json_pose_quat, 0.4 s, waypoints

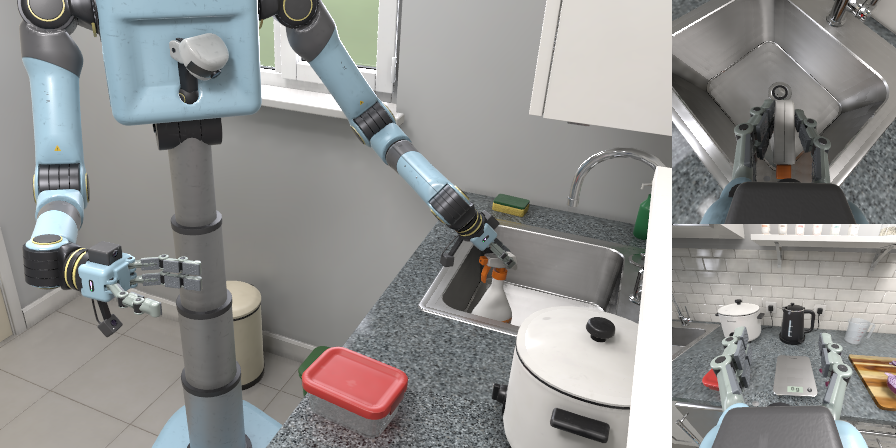R 631 -98 332, 64 77 0, 77 -64 7, 84. L 346 653 90, 0 70 -71, 100 1 1, 24. Camera 1410 -143 827, -84 30 -46, 33 94 1
{"right": {"position": [0.631, -0.098, 0.332], "rotation": [0.278, -0.628, -0.321, -0.652], "gripper": 0.084}, "left": {"position": [0.346, 0.653, 0.090], "rotation": [0.267, -0.651, -0.657, -0.271], "gripper": 0.024}}

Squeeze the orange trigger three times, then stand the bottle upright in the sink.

{"right": {"position": [0.630, -0.098, 0.332]}, "left": {"position": [0.346, 0.651, 0.084], "rotation": [0.267, -0.651, -0.657, -0.270], "gripper": 0.000}}
